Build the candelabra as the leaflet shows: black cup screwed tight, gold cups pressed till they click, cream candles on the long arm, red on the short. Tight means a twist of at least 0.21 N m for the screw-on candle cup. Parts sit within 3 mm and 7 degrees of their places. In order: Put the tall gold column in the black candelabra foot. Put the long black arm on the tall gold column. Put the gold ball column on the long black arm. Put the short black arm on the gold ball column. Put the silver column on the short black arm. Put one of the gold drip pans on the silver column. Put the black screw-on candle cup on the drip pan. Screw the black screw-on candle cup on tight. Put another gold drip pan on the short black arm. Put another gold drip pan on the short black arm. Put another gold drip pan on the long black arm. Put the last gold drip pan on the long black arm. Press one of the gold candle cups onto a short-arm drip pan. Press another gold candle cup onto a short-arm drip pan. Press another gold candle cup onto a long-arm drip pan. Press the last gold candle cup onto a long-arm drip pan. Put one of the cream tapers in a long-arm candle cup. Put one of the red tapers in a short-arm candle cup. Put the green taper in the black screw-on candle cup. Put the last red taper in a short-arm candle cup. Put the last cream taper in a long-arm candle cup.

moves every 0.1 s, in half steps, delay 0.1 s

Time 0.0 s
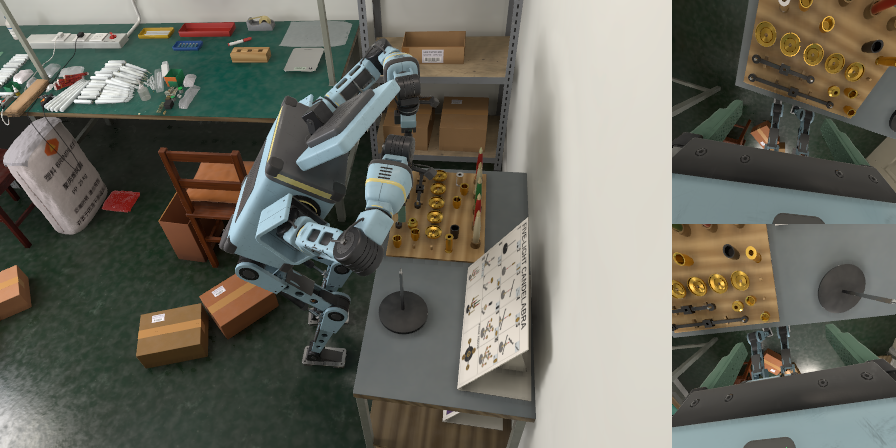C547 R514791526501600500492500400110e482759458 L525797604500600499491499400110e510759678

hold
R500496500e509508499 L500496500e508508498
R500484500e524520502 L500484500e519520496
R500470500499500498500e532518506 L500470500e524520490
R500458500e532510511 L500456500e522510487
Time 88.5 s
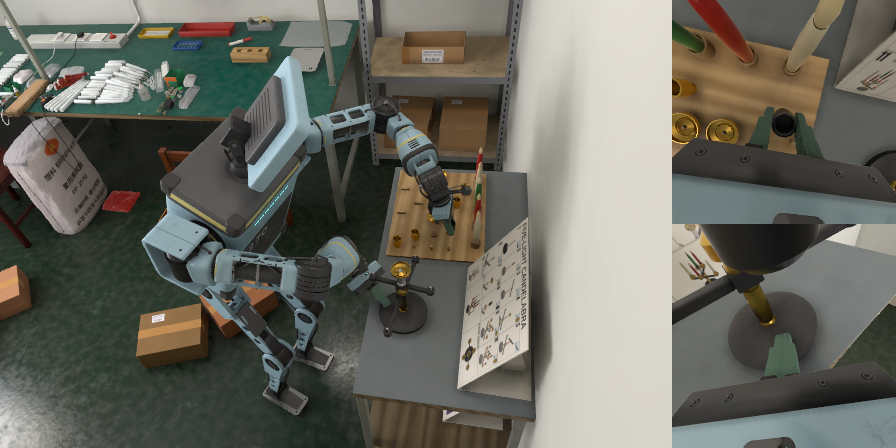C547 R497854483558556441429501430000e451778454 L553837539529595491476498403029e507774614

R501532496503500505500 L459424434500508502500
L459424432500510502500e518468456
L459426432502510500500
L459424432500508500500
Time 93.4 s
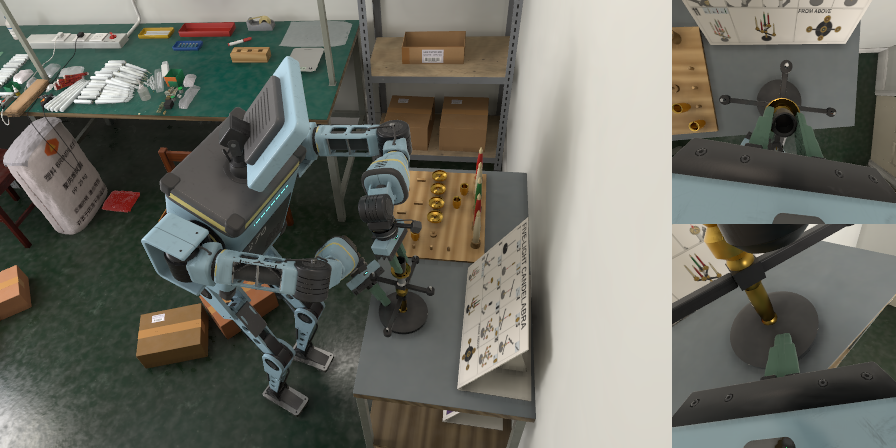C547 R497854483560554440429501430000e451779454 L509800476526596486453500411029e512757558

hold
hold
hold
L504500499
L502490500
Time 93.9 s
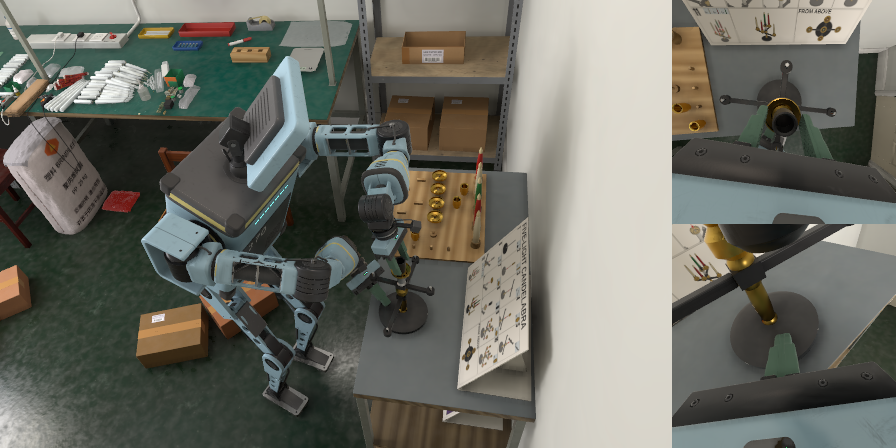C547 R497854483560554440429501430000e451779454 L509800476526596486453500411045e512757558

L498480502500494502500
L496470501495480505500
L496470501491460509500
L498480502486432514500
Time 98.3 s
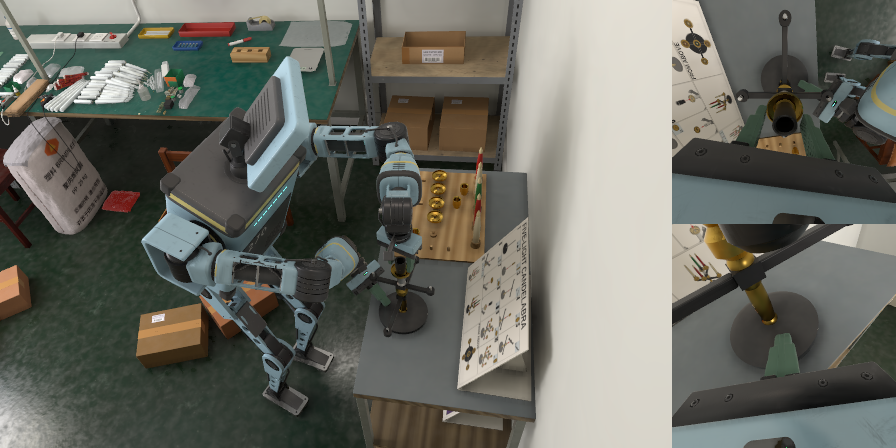C547 R497854483560554440429501430000e451780454 L508799476500600499418501557048e511755553

L504502499500500502467
hold
L504504499
hold
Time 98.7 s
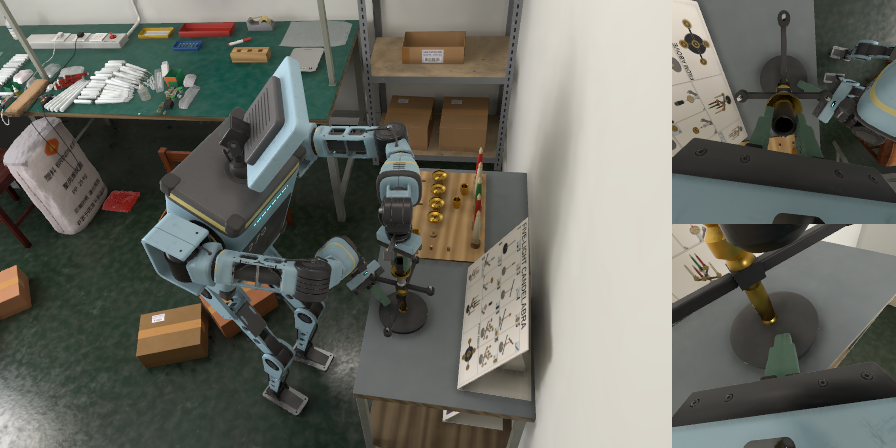C547 R497854483560554440429501430000e451780454 L508799476500600499418500557029e511755553

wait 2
L506504497500544500500
L506504497500588500500
L506504497500604500500
L506504497500606500500
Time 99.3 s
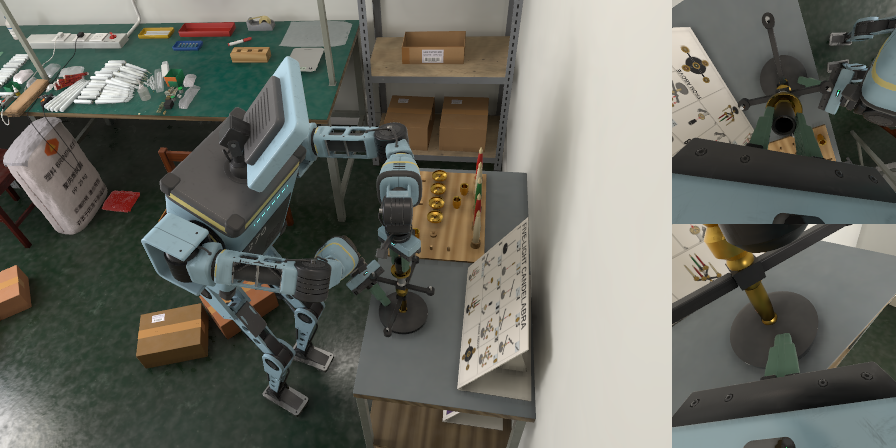C547 R497854483559554440429501430000e451780454 L508799476500600499432500574029e511756553

L506504497498606500500
L506504497498606500500
L506504497500606500500
L506504497498606500500
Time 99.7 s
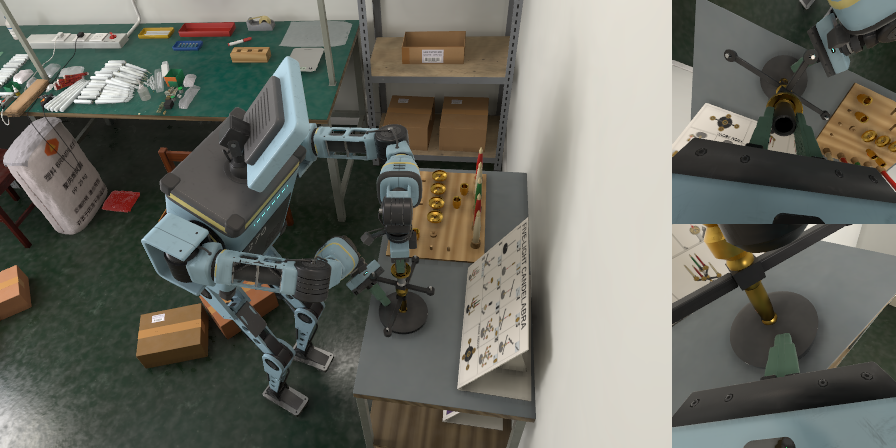C547 R497854483559554440429501430000e451780454 L508799477500600499514501599029e511757553

L506504497498606500500
L506504497498606500500
L506504497498606500500e500498502
L506504497498606500500
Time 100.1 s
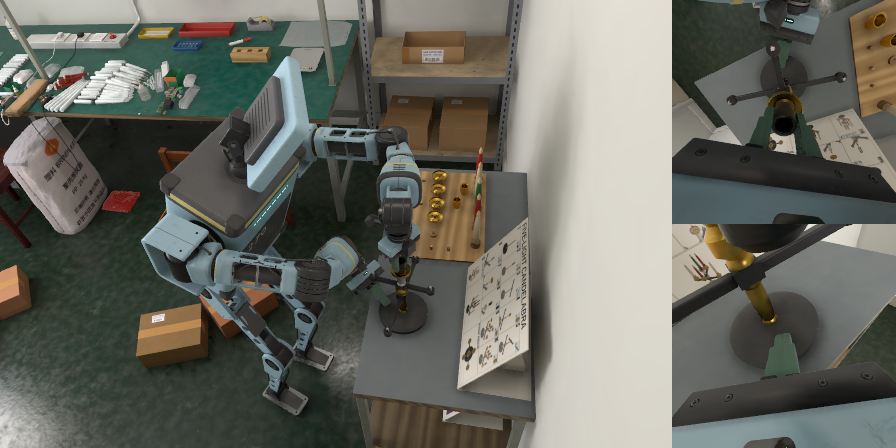C547 R497854483559554440429501430000e451780454 L508799477500600499580500560029e511758553

L505504497498606500500
L505504497498606500500
L505504497500606502500
L505504497500606502500
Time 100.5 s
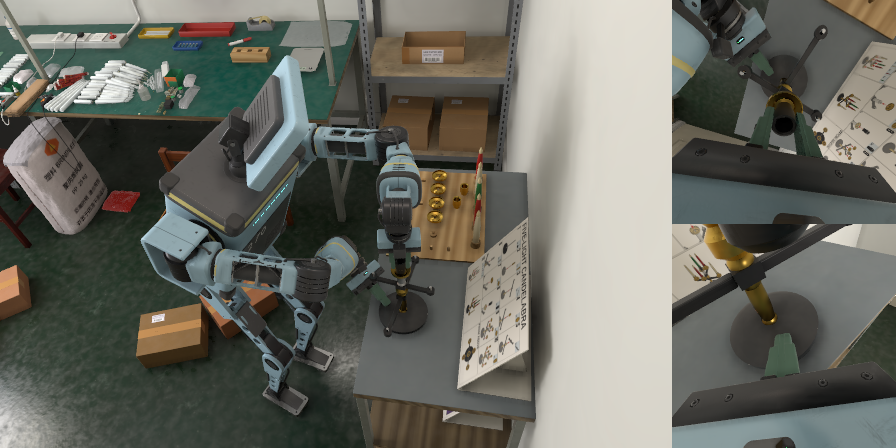C547 R497854483559554440429501430000e450779454 L508799477500600499599500486029e511758553

L505504497500604500500
L505504497500606500500
L505504497500606502500
L505504497500606502500
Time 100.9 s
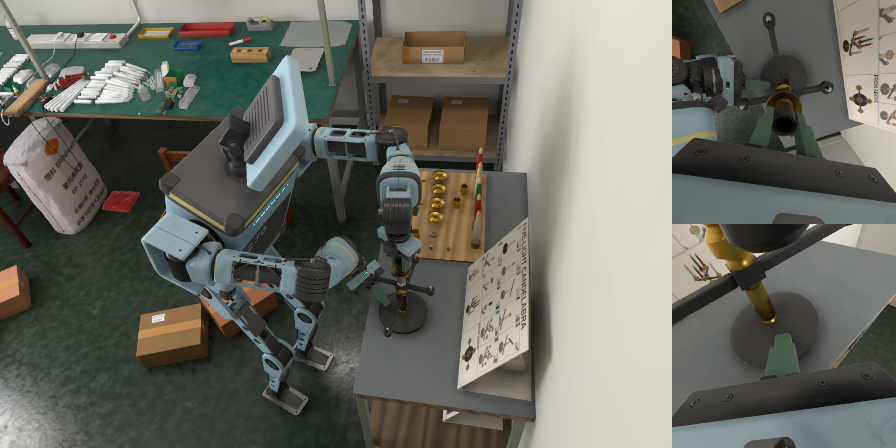C547 R497854483559554440429501430000e450779454 L508799477500600499568499427029e511759553

L505504497500606502500
L505504497500606502500
L505504497500604502500
L505504497500604502500
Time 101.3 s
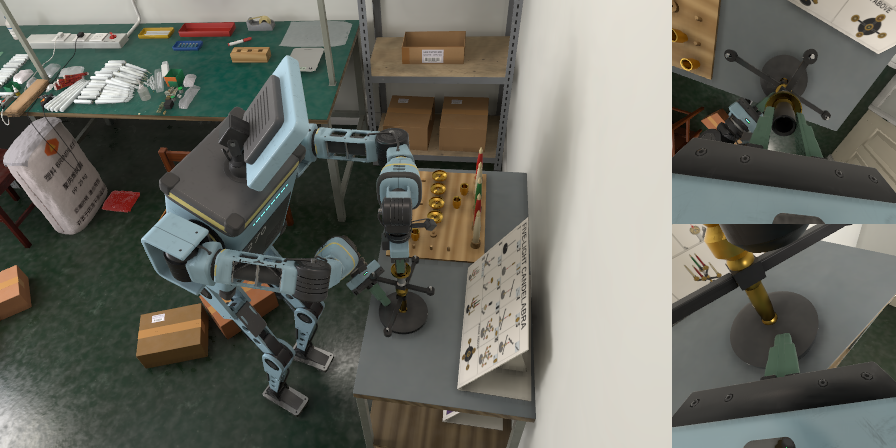C547 R497854483559554440429501430000e450779454 L508799477500600499486499401029e511760553

L505504497500606500500
L505504497500606500500
L505504497500606500500
L505504497500598500500
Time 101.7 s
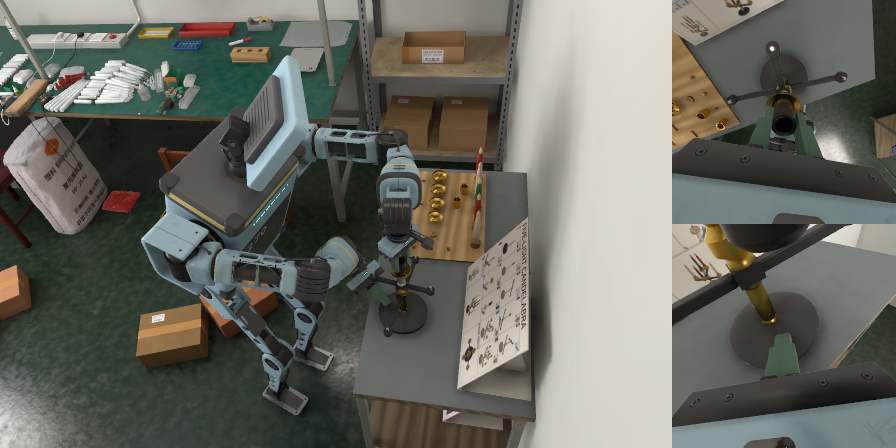C547 R497854483559554440429501430000e450779454 L508799476500600499420500440029e511760552

L505504497500562500500
hold
hold
hold
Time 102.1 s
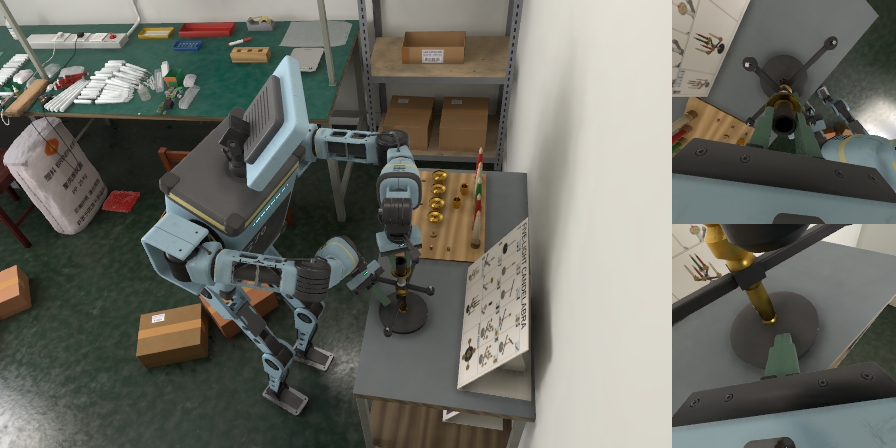C547 R497854483559554440429501430000e450779454 L508799476500600499401500483029e511761552

L505504497500500500512
hold
hold
hold
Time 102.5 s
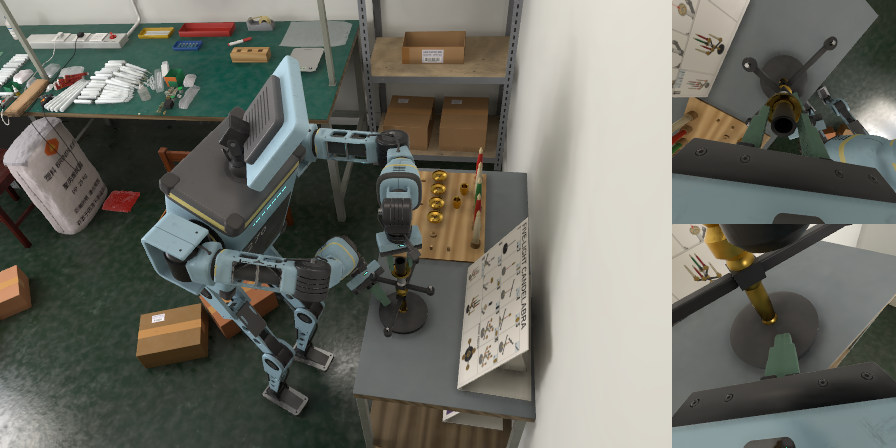C547 R497854483559554440429501430000e450779454 L508800476500600499401500483041e511761552

L506502499500476502500
L506502499500434502500
L504502499500406500500
L504504499502396500500
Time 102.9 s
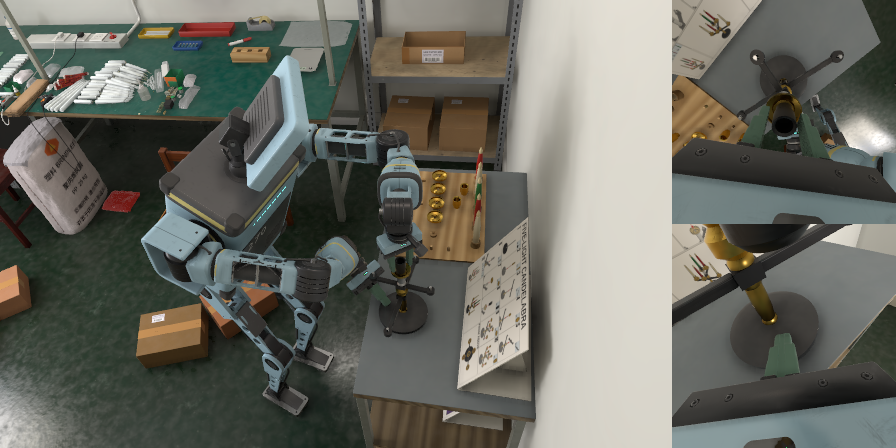C547 R498854483559554440429501430000e450779454 L508800476500600499408499461041e511761553

L504504499502394500500
L505502497500396500500e500492502
L505502497500396500500
L504502499500394502500
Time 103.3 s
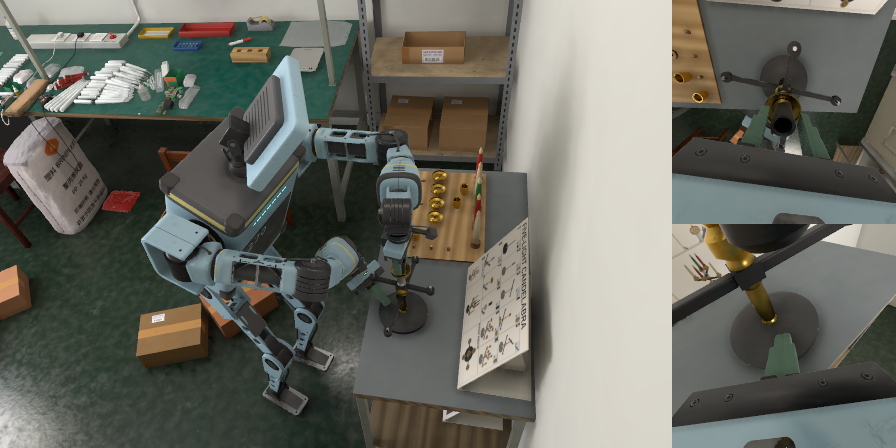C547 R498854483559554440429501430000e450779454 L508799476501600499470499405041e511760552

L504504499500394502500
L504504499500396500500
L504504499500394500500
L505502497500394502500
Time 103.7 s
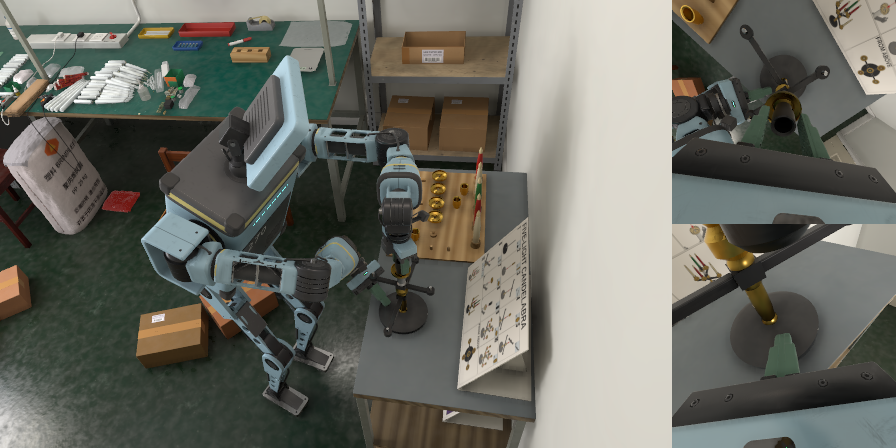C547 R498854483559554440429501430000e450779454 L508800476500600499538499407041e511759553

L505502497500394502500
L504504499500396500500e500490500
L504504499500396500500
L504502499500396500500
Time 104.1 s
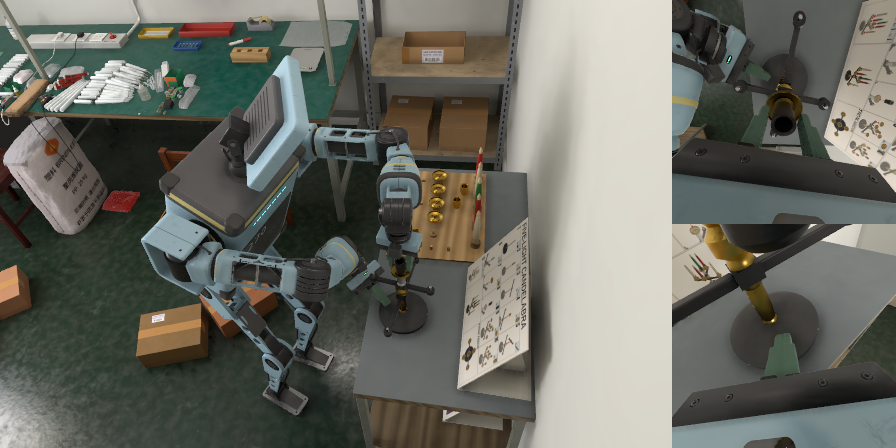C547 R498854483559554440429501430000e450779454 L508800476500600499596499471041e511759553

L504502499502394502500
L505502497502394502500
L505504497500394500500
L504504499500396500500
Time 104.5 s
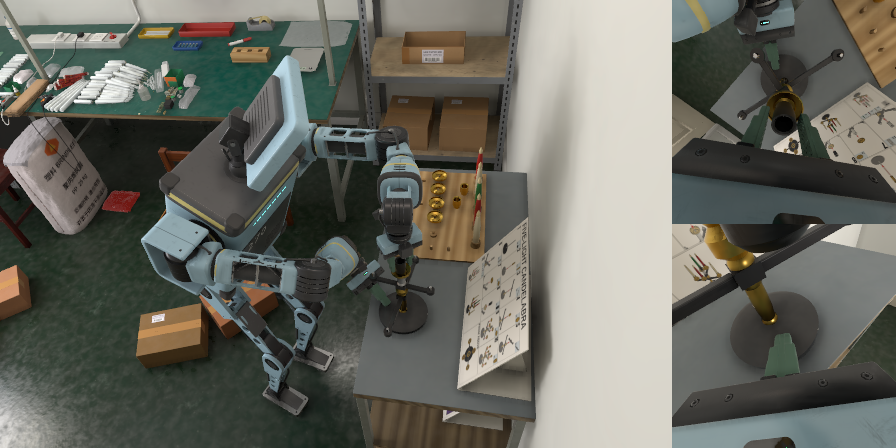C547 R498854483559554440429501430000e450779454 L508800476500600499592501538041e511758553

L504502499500396500500
L504502499500394500500
L504502499500394502500
L504504499500394502500e500490500
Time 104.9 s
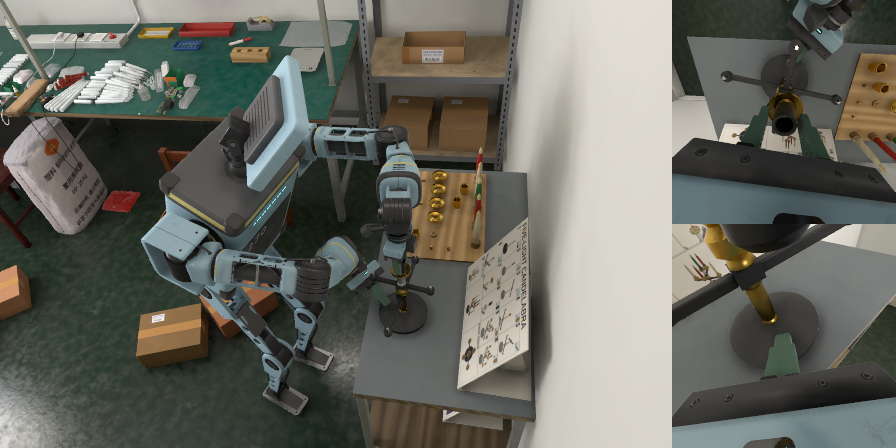C547 R498854483559554440429501430000e450779454 L508800476500600499529501596041e511757553

L505504497502396500500
L504502499502396500500
L505502497500394502500
L506502499500394502500
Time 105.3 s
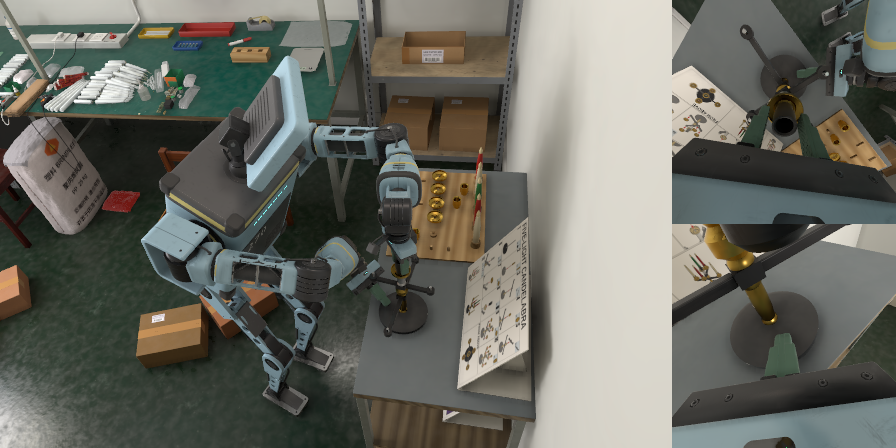C547 R497854483560554440429501430000e451779454 L508800476500600499462501593041e511756553

L506504499500418500500
L504502499500460500500
hold
hold
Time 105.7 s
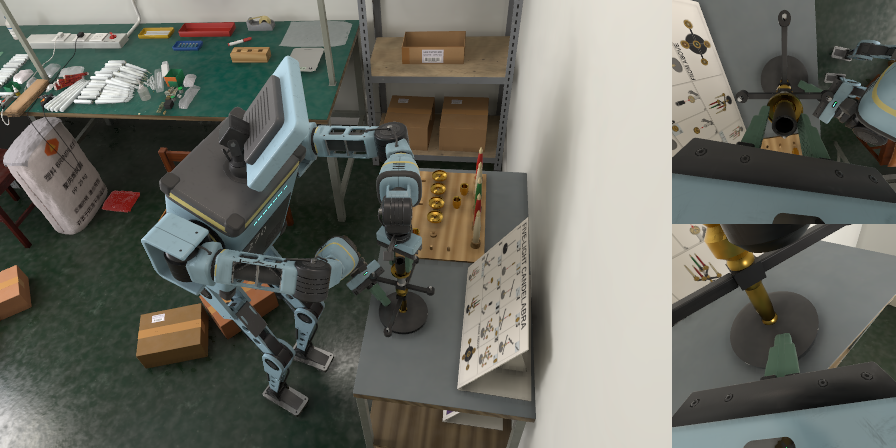C547 R497854483560554440429501430000e451779454 L508800476500600499418501557041e511755553

L505504497502500500474
hold
hold
hold
